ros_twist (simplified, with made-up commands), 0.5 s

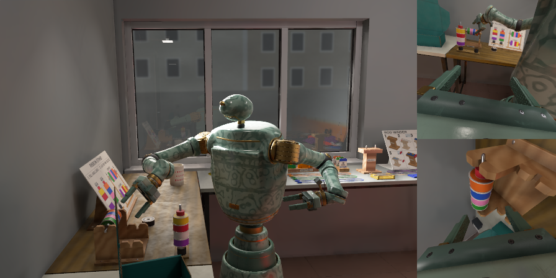R 662 -128 981, 81 -2 -58, -57 14 -81, 81. L 148 285 943, 62 -77 -15, -78 -63 -4, 110. Base. Camera 1376 880 1419, -75 -64 -14, -65 76 -2

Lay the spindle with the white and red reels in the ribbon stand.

right_twist: {linear: {x: -0.054, y: 0.054, z: -0.002}, angular: {x: -0.50, y: -0.14, z: 0.47}}
right_gripper: {position: 0.081}
left_twist: {linear: {x: 0.000, y: 0.000, z: 0.000}, angular: {x: 0.00, y: 0.00, z: 0.00}}
left_gripper: {position: 0.110}
cmd_vel: {linear: {x: 0.000, y: 0.000}, angular: {z: 0.000}}
